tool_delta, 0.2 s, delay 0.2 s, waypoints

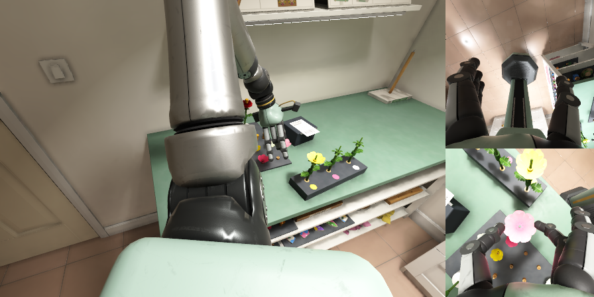R 208 441 550, 46 87 -17, -34 -1 -94, 51, tips 0 -36 145, 23 88 140, 0 33 146, -23 94 136. L -433 311 -89, 0 100 0, 7 0 100, 126, tips 0 76 145, 23 -74 147, 0 -74 147, -23 -74 147. Base. Head -86 41. Camera 605, 0 65 76, 100 0 0

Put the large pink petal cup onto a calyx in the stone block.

R607472530510500484486t500505499i500500500m500493499r500500500 L501500500500500500500 B500500500
